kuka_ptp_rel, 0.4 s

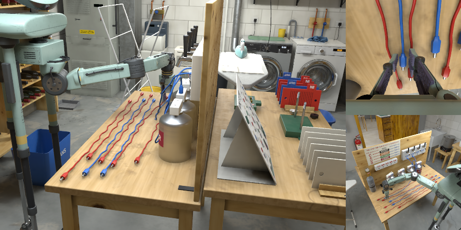R joints -16 99 -98 65 101 -84 1, 653 498 827, 1 6 -100, -98 18 0, 27. Torso joints 613. Base. Camera 994 -1383 1458, -15 92 -36, 98 17 3

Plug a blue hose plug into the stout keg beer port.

PTP_REL {A1 -0.33, A2 0.78, A3 -1.27, A4 0.49, A5 1.40, A6 0.46, A7 0.52}
GRIP(45.2)
